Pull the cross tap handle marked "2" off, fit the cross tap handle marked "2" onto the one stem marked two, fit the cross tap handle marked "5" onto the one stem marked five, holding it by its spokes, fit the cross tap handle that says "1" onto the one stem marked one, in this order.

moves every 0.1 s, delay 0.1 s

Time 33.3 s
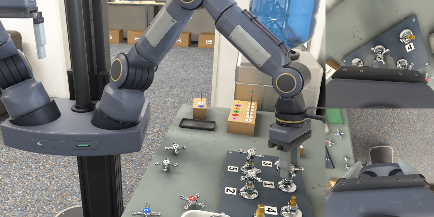C522 R420541422500600500400500509110e363492475 L576611415509599490424500435029e521508461

L499497501500500500525
hold
hold
hold
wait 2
L499495502
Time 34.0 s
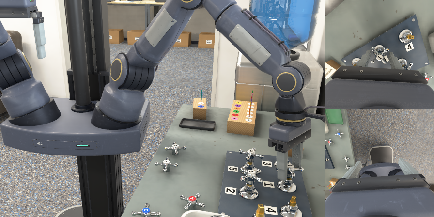C522 R420541422500600500400500509110e363492475 L576611415509599490424500435054e521507461

L498485503
L496472504
L494462506
L491457508
L488456511
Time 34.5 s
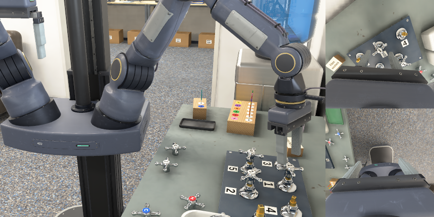C522 R420541422500600500400500509110e363492475 L574599417509599490424500435054e517503466

L486461511
L487469511
L489477509
L492484506
L495491504
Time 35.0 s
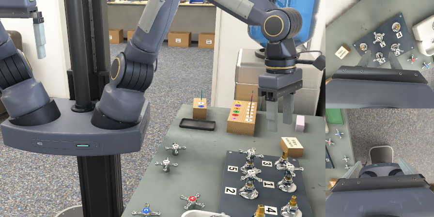C522 R420541422500600500400500509110e363492475 L568581422509599490424500435054e510495479

hold
L499498501
hold
hold
hold
